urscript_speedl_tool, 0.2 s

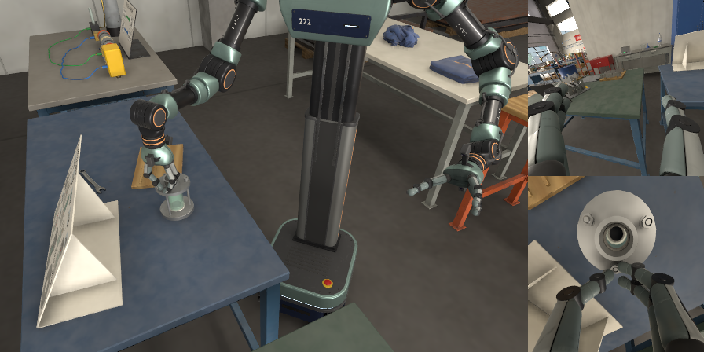R -296 675 849, 0 100 0, 98 0 -22, 4, tips 0 -11 146, 12 11 147, -12 10 146. L 421 561 661, -71 7 -70, -67 28 69, 126, tips 0 75 145, 12 -74 147, -12 -74 147. Base. Camera 808, 0 60 80, 100 0 0

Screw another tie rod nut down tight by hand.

speedl(in_tool([0.004, -0.010, -0.002, 0.01, 0.00, 2.07]), a=5) # right
rq_move(248) # right
set_thumb([0.000, 0.000, 0.000]) # right
set_index([0.000, 0.000, 0.000]) # right
set_middle([0.000, 0.000, 0.000]) # right
speedl(in_tool([0.000, 0.000, 0.000, 0.00, 0.00, 0.00]), a=5) # left
rq_move(0) # left
set_thumb([0.000, 0.000, 0.000]) # left
set_index([0.000, 0.000, 0.000]) # left
set_middle([0.000, 0.000, 0.000]) # left
set_base([0.000, 0.000, 0.00])
